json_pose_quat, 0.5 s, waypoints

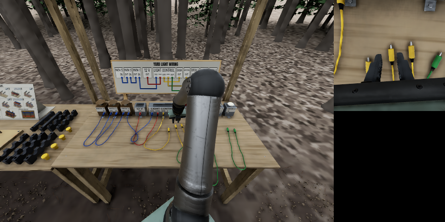R 499 -291 62, 24 -11 -96, -42 -91 0, 26. Head -33 39. Camera 4 103 665, 65 -42 -63, -54 -84 0
{"arm": {"position": [0.499, -0.291, 0.062], "rotation": [0.029, 0.969, -0.211, 0.129], "gripper": 0.026}, "head": [-0.572, 0.678]}

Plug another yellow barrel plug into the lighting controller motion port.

{"arm": {"position": [0.494, -0.293, 0.016], "rotation": [0.028, 0.969, -0.209, 0.128]}, "head": [-0.574, 0.678]}
